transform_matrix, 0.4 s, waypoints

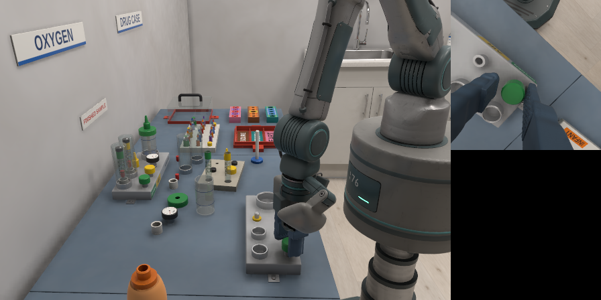R 443 198 59, -1 -1 -100, -12 99 -1, 40. Base. Camera 722 763 549, -22 -89 -40, -97 24 -2
matrix: -0.993 -0.115 -0.011 0.443 -0.115 0.993 -0.009 0.198 0.012 -0.008 -1.000 0.059; gripper: 0.040
base: 0.000 0.000 0.000

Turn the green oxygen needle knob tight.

matrix: -0.469 -0.883 -0.006 0.429 -0.883 0.469 -0.009 0.188 0.011 0.001 -1.000 0.059
